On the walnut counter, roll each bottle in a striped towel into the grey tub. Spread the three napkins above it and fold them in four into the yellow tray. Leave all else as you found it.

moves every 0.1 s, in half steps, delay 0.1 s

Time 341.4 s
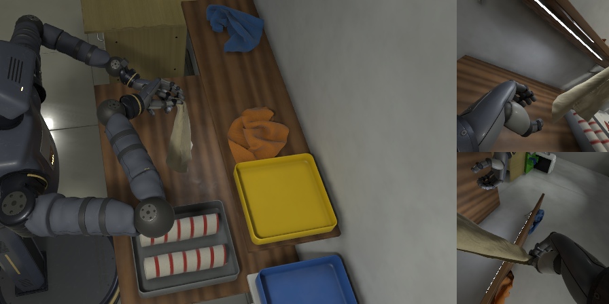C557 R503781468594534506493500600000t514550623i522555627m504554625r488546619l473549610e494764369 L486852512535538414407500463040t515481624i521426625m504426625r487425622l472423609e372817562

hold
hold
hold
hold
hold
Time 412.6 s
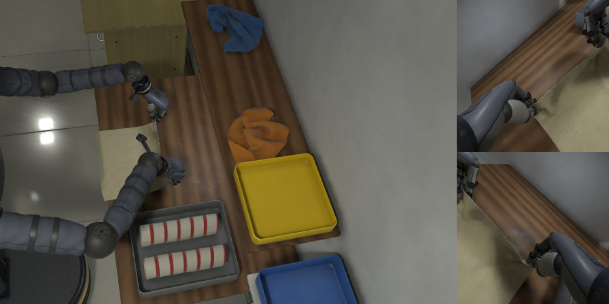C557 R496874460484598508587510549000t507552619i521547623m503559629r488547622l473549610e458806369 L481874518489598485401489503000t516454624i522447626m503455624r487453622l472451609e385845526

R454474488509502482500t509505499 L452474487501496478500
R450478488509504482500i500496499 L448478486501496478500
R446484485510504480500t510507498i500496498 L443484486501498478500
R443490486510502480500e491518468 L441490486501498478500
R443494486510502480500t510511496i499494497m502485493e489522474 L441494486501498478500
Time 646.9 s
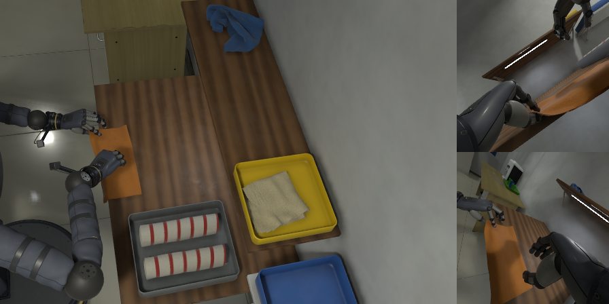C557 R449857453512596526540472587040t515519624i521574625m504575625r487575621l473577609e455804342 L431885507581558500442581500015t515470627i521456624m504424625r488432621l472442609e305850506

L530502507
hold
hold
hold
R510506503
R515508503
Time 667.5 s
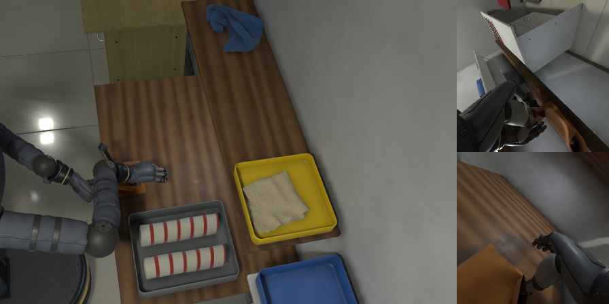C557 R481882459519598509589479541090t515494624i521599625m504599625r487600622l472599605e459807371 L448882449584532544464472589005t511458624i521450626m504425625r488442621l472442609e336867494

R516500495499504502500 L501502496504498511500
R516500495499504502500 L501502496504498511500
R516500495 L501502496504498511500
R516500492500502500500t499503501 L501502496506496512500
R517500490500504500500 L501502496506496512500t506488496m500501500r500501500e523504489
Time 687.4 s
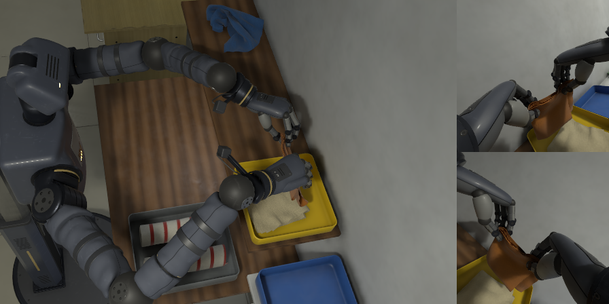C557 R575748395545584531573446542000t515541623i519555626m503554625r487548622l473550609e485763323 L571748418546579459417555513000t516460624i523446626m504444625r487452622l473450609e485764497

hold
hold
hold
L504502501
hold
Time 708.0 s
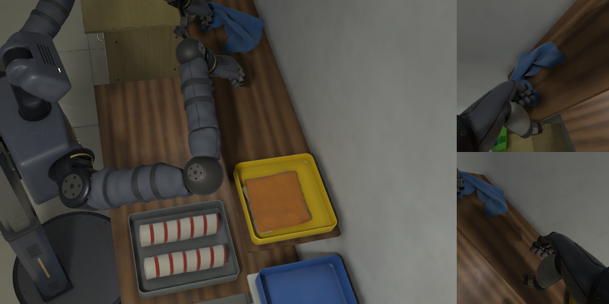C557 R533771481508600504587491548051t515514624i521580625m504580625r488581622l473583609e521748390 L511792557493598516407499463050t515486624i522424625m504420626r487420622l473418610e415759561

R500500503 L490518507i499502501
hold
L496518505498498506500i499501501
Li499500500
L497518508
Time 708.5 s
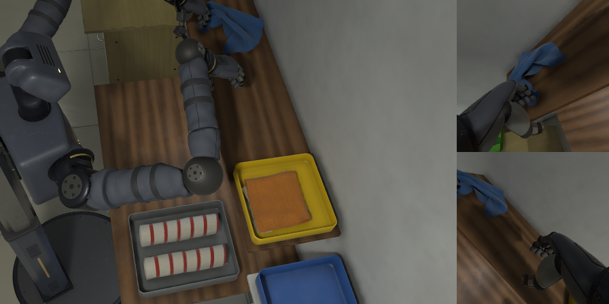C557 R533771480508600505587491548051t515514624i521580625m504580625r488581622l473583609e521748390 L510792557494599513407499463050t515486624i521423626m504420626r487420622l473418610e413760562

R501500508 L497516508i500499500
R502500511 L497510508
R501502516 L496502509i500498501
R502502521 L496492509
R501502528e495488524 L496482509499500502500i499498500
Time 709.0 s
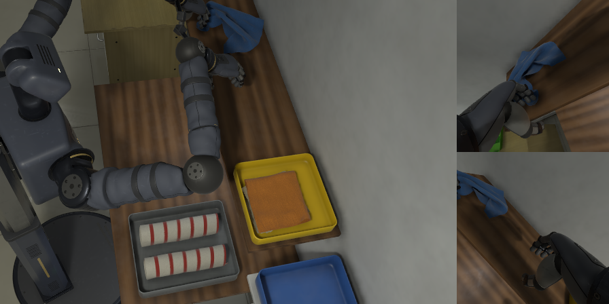C557 R533771482508600504587491548051t515514624i521580625m504580625r488581622l473583609e521747391 L510792558493599512407498463050t515486624i521422625m504420626r487420622l473418610e413760562

R501502533 L496470509498504499500
R498500536497502500500 L492468511499508494500i500499500
R500502540 L487472515497512490500
R503504547499504502500 L482480524497518488500
R504506552500506503500 L481486533496522485500
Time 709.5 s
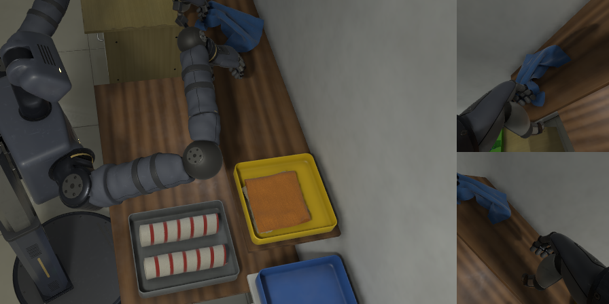C557 R534772492507600503588493547051t515514624i521580625m504580625r488581622l473583609e519745402 L508785561498599511405501469051t515486624i521420626m504420626r487420622l473418610e408760564

R502508554499506504500 L479490535495524484500
R501508553498504503500 L478488533493526482500
R502506551498504503500 L478488533493526480500
R502506551498506503500 L478488533493526480500
R502508554499506504500 L478490533494526481500e462524511
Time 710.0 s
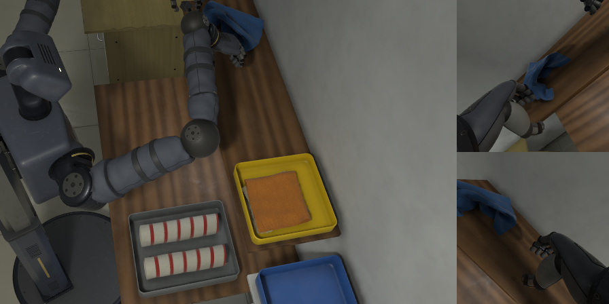C557 R534773506503600501590497543051t515514624i521580625m504580625r488581622l473583609e516745418 L503782570516599504402516491051t515486624i521420626m504420626r487420622l473418610e396768569

R504508555500506503500 L481490533496526482500
R506512556500506503500 L483490530496522485500
R504514558498506503500 L485494524497518488500
R506518562498506503500 L490494517497514490500
R506522566500506503500e463514574 L494496511498508493500
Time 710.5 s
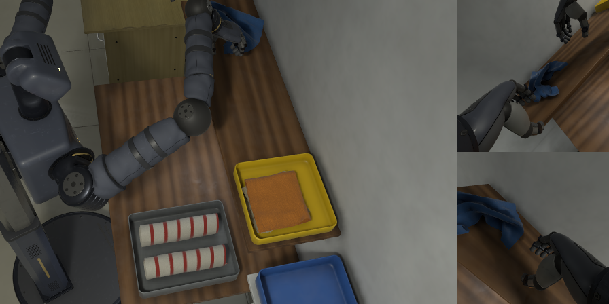C557 R535776521499600499593501538051t515514624i521580625m504580625r488581622l473583609e510748436 L499779577530595496405530510051t515486624i521420626m504420626r487420622l473418610e391774571

R505526564500506503500 L496500505
R506530556499506502500
R505532544500506500500
R505530531502504501500
R503530517
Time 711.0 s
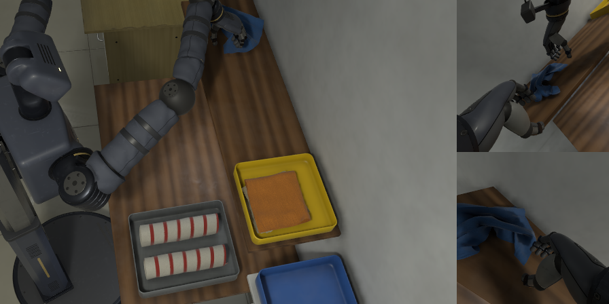C557 R536784536497600498594503533051t515514624i521580625m504580625r488581622l473583609e501754451 L498779579532595495406532512051t515486624i521420626m504420626r487420622l473418610e390774571

R502530507
R502526501
R501520498
R498514499
R500508500
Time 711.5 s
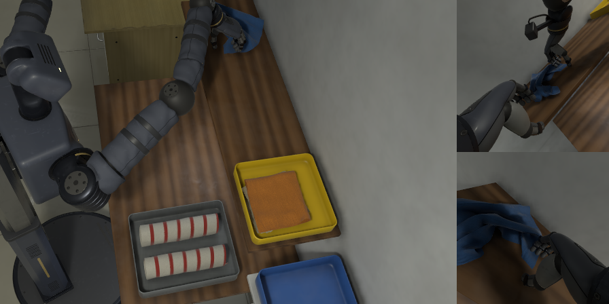C557 R537791538497600499595504532051t515514624i521580625m504580625r488581622l473583609e502757451 L498779578532595495406532512051t515486624i521420626m504420626r487420622l473418610e390774571

hold
hold
R498500499
hold
hold
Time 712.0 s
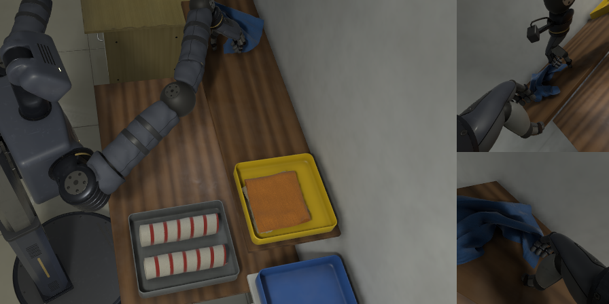C557 R537792538497600499595503532051t515514624i521580625m504580625r488581622l473583609e503757451 L498779578532595495406532512051t515486624i521420626m504420626r487420622l473418610e390774571

R501500498
R501506498500502500500
R500510497
R500510497
R501512498i499500500
hold
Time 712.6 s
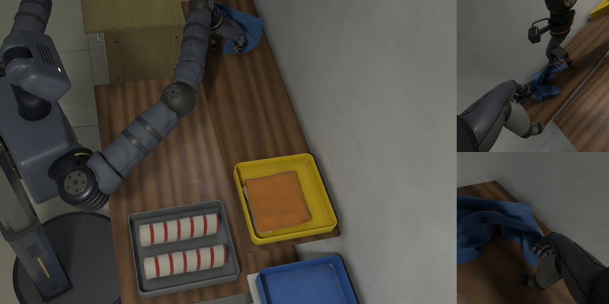C557 R537792538498600499595502532051t515514624i521580625m504580625r488581622l473583609e503758451 L498779578532595495406532512051t515486624i521420626m504420626r487420622l473418610e390774571

R500510497 L503500500
R493510492m501500501
R488510486
R483510483
R481510481m500500501
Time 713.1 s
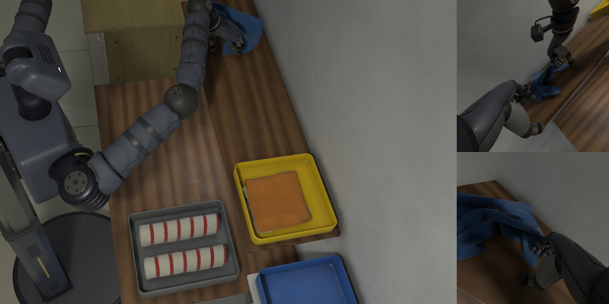C557 R535792535498600500595502532052t515514624i521581625m505580625r488581622l473583609e506757448 L498779578532595495406532512051t515486624i521420626m504420626r487420622l473418610e390774571

R480510483i500499501
R482510484
R482512484i500498500
R481512481m499499501
R481512481
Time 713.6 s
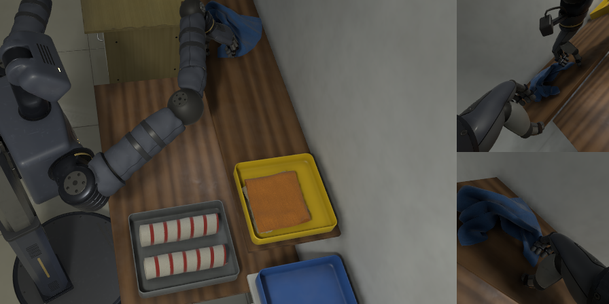C557 R530792531499600500595501532052t515514624i521580626m505581625r488581622l473583609e509755443 L498779578532595495406532512051t515486624i521420626m504420626r487420622l473418610e390774571

R481510481i500498500
R482510484
R482510484
R481510481i500501500m499498500
R481510481
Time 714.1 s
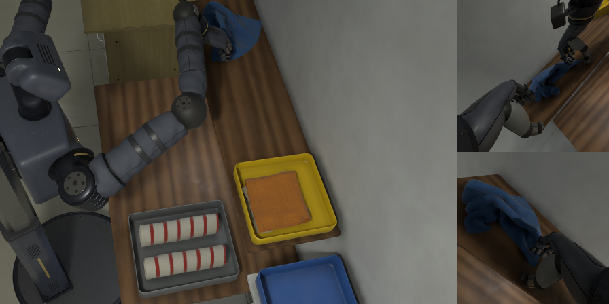C557 R526792527498600499595502532051t515514624i521579626m504581625r488581622l473583609e511754439 L498779578532595495406532512051t515486624i521420626m504420626r487420622l473418610e390774571

R481510481
R481510481m500498501
R483510483
R482510484m501499501
R480510483
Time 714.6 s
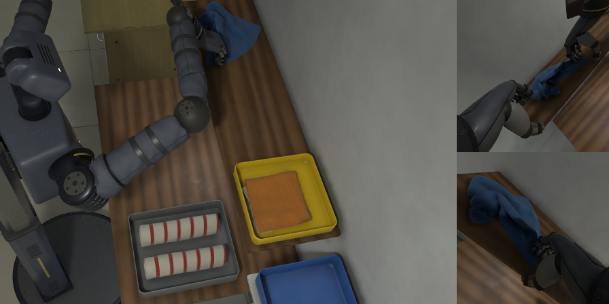C557 R521792523498600500595502532051t515514624i521581625m504579625r488581622l473583609e513753435 L498779578532595495406532512051t515486624i521420626m504420626r487420622l473418610e390774571

R480510483
R483512485498500499500m500500501
R487512488501500496500
R488512489502500491500i501499500
R488514489504500488500m500500501
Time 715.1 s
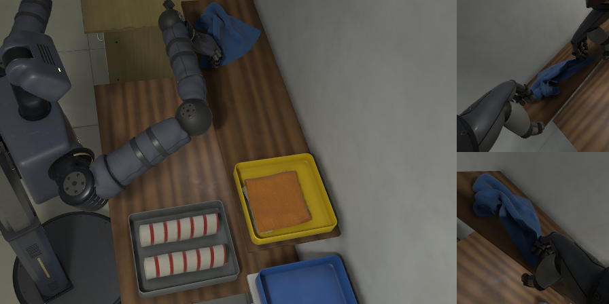C557 R518792520502600501595498532051t515514624i521580625m504580625r488581622l473583609e513752433 L498779578532595495406532512051t515486624i521420626m504420626r487420622l473418610e390774571

R487514490505500486500
R487516490505500484500i499500500
R488516489504500481500
R488516489506500482500m499497500
R490516490507500480500
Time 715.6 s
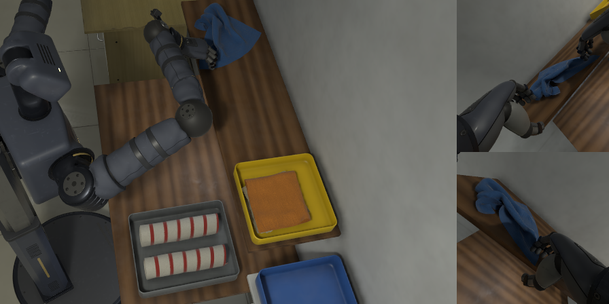C557 R516794517521598507592478531052t515514624i521580625m504583626r488581622l473583609e514750431 L498779578532595495406532512051t515486624i521420626m504420626r487420622l473418610e390774571

R492516491505500479500
R490516493507500478500m500496500
R490516493507500478500m500495499
R490516493508500476500
R493516492508500476500m500494499
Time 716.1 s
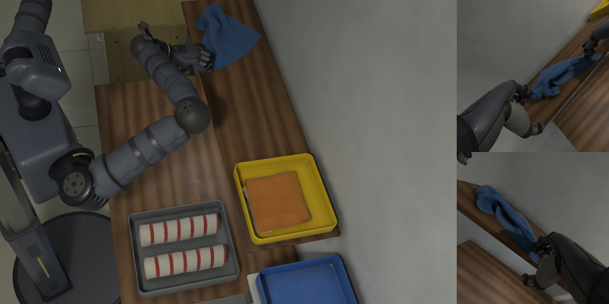C557 R514796516542590514585456529052t515514624i521580625m504582625r488581622l473583609e512749433 L498779578532595495406532512051t515486624i521420626m504420626r487420622l473418610e390774571

R493518492507500478500
R495518494507500478500i501499500
R496518495507500478500m500494500
R496516495507500480500
R496516495506500482500
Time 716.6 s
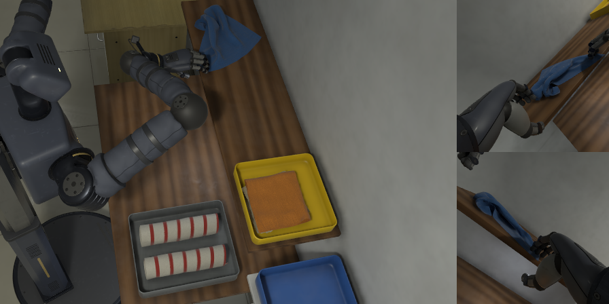C557 R514798515560577520573437525053t515514624i522582626m504582626r488581622l473583609e510749437 L498779578532595495406532512051t515486624i521420626m504420626r487420622l473418610e390774571

R498516496506502482500m500493499
R500518497505500484500i499497499
R500516497503500485500m500493499
R501516496503500490500m500492499
R502514497503500492500i500497500
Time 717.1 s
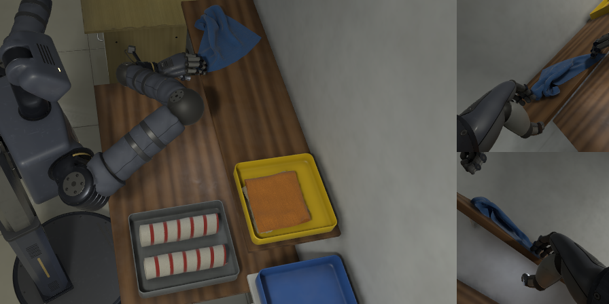C557 R514800514571566524562425521053t515514624i521582625m504582626r488581622l473583609e508751441 L498779578532595495406532512051t515486624i521420626m504420626r487420622l473418610e390774571

R501512498501500496500m500491499
Ri500496501
R501510498m500490498
Ri500495500
Rt500502500m500495499r500498500l500498500
R503508500t500506500i500496500m500497500r500496500l500496500
Rt500503500i499500500m500499500r500497500l500497500
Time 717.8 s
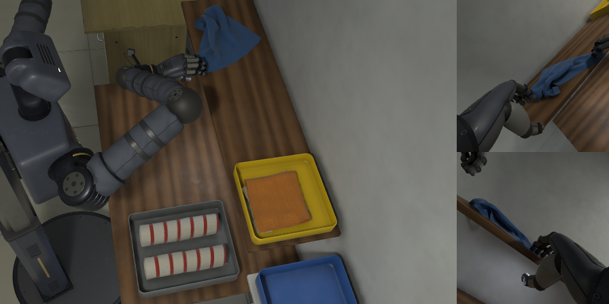C557 R514800514573563525560422520052t515515624i521581625m504582625r488579622l473581609e507751442 L498779578532595495406532512051t515486624i521420626m504420626r487420622l473418610e390774571

R503506500t500504500i500497500m500498500r500497500l500497500
R503504500t501506499i500494499m500496499
R503502500t500505500i500494500m500496500r500499500
R502500501t500504500i500494500r500499500l500498500
R500500500t500503500i500494500m500496500l500498500
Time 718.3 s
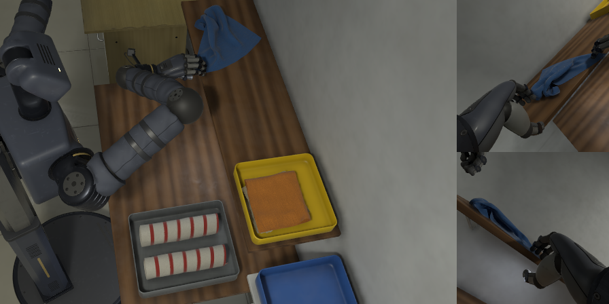C557 R514799514573564525560423520043t515522624i521580625m504581625r488577622l473578609e507751441 L498779578532595495406532512051t515486624i521420626m504420626r487420622l473418610e390774571

R500500500t500504499i500493499m500495499r500499500l500497500
R500498500t500505499i500493499r500499500l500497500
R500498500t499501501i500493500m500493500r500495500l500495500
R500498500i500489500m500489501l500495500
R500496500t500501501i500489500m500489501r500495500l500495500
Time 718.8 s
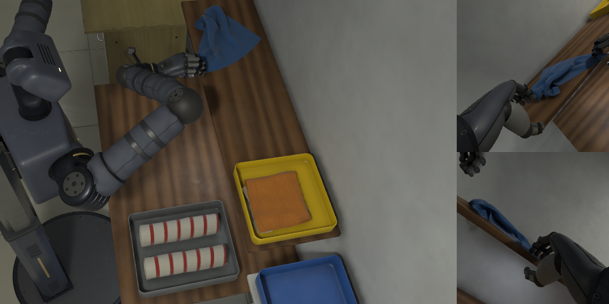C557 R514798514573564525561423520033t515526624i521575625m504575625r488573622l473572609e508750441 L498779578532595495406532512051t515486624i521420626m504420626r487420622l473418610e390774571

R500496500t500503500i500494500m500496500r500495500l500495500
R500498500t500505499i499496499m500497498r500494500
R500496500t501513497i499492498m500495498r500494500l500497500
R500494500t500503500i500494500m500492500r500495500l500495500
R498492499t500500501m500491500r500495500
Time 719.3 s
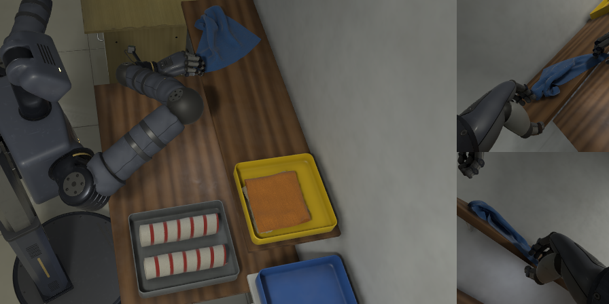C557 R514797515573564524561423521016t515535623i521566625m504567625r488564622l473566609e508750440 L498779578532595495406532512051t515486624i521420626m504420626r487420622l473418610e390774571

R498492499t499499501i500496500m500495500r500495500l500495500
R500494500t500502501i500494500m500494500r500495500
R502496501t500503500i500494500m500495500
Ri500498499m500499499r500496500l500497500
Rt501513496i500493498m500495498r500495500l500495500
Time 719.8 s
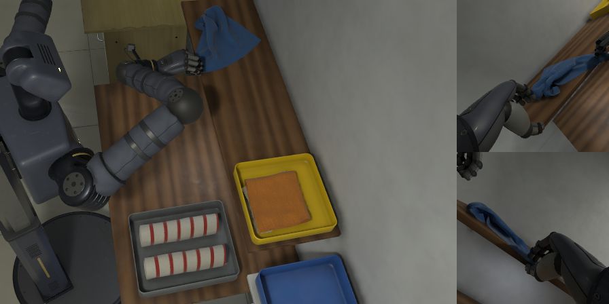C557 R514795515573564524561423521009t515535625i521559626m504559626r488558622l473560609e507749440 L498779578532595495406532512051t515486624i521420626m504420626r487420622l473418610e390774571

Rt502520492i499489496m500493497
Rt503522490i499488495m500493497
R501502498t502517492i499488495
hold
hold
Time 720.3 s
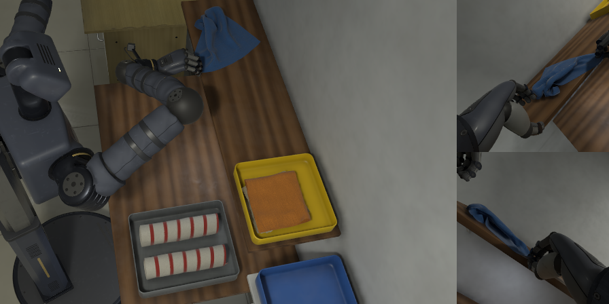C557 R514795515573564525561423521000t516546621i521557625m504554623r488553622l473555609e507749439 L498779578532595495406532512051t515486624i521420626m504420626r487420622l473418610e390774571

Rm501496499
Ri499487495r500499500l500499500
hold
Rt502515493
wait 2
R501502496
R500502493
R501500486499498502500e502490487
R501496478499494502500
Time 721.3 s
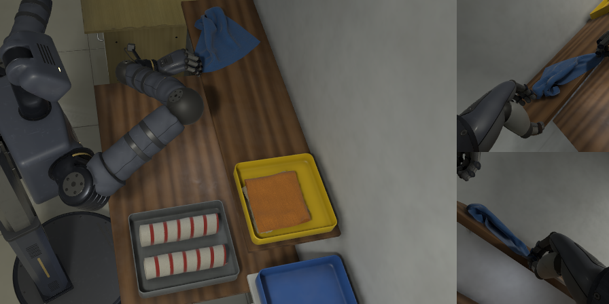C557 R514794514573564525561423521000t516546621i520557625m504554624r488552622l473554609e508748438 L498779578532595495406532512051t515486624i521420626m504420626r487420622l473418610e390774571

R501494471500494500500
R502492467500494500500
R502494464499494502500
R503496462499494502500
R504498461500494503500e512488460
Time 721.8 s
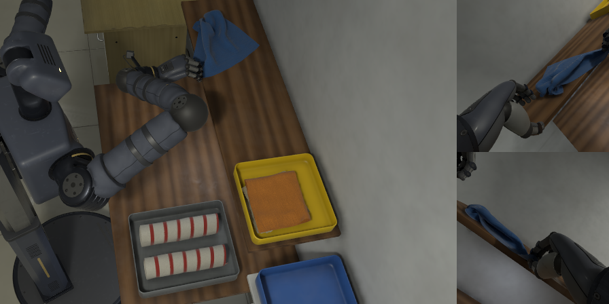C557 R514793506571565528560424525000t516546621i520557625m504554624r488552622l473554609e512745429 L498779578532595495406532512051t515486624i521420626m504420626r487420622l473418610e390774571

R505498459500494503500
R505498459500494500500
R505498459500494500500
R505498459499494502500
R505498459499494502500
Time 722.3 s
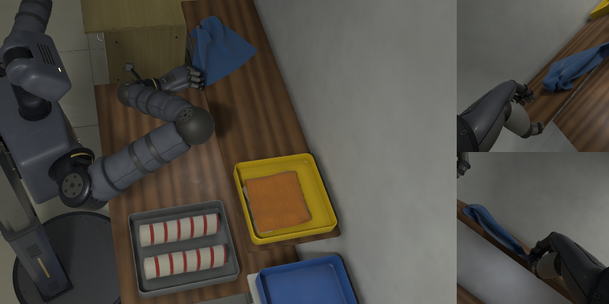C557 R516793495568566533559425528000t516546621i520557625m504554624r488552622l473554609e515743417 L498779578532595495406532512051t515486624i521420626m504420626r487420622l473418610e390774571

R505498459499494502500e508492449
R505500459499494502500
R505498464499494502500
R504500468499496502500
R502500477499496502500
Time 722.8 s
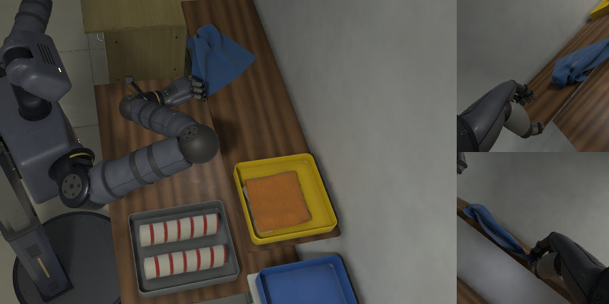C557 R517792485565567536559426532000t515546621i520557625m504554624r488552622l473554609e518743404 L498779578532595495406532512051t515486624i521420626m504420626r487420622l473418610e390774571

R502500487
R502498494
hold
hold
hold
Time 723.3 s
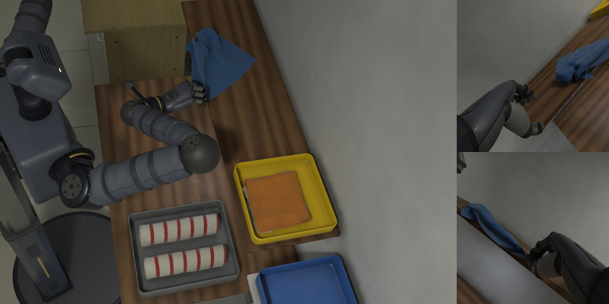C557 R517792483564567536559426534000t515546621i520557625m504554624r488552622l473554609e518743401 L498779578532595495406532512051t515486624i521420626m504420626r487420622l473418610e390774571

L497500490500502500500
L495500479500502497500t500499500i500501500m500501500
L493500462499502492500
L486500448498502489500r500502500l500502500
L483502433498502486500t500494499i500503499m500502499
R498500499 L483502423499502484500t500499500i500501500m500501500r500502500l500502500
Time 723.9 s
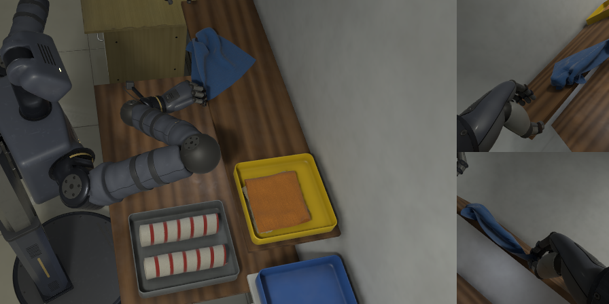C557 R517792483564568536559426534000t515546621i520557625m504554624r488552622l473554609e518743401 L496779569537593494408538513050t515486624i521421626m504421626r487421622l473419610e383777572

L483502418499504484500t500496500i500503500m500502500e458506499
L485502419497504483500t500501500i500501500m499500500r500502500l500502500
L488504422496504485500t500496500i500503500m500501500
L494510421496502485500t500500501i500501500
L503516422497502483500t500496500i500503500m500502500
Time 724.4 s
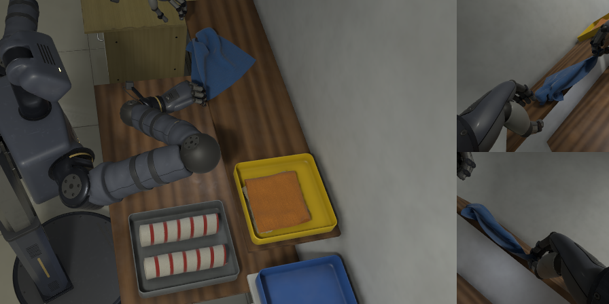C557 R517792482564568536559426533000t515546621i520557625m504554624r488552622l473554609e518743401 L493780548550586491415551515043t515481624i521425626m504423625r487423622l473421609e375779571

L509524424497502483500t500500499i501500500m500501500r500501500l500501500
L515528426497500483500t500501500m500502500
L517530426496500482500t500501500i500499500r500501500
L519532427495500484500
L519530430496500485500t500499500i500501500r500501500l500501500
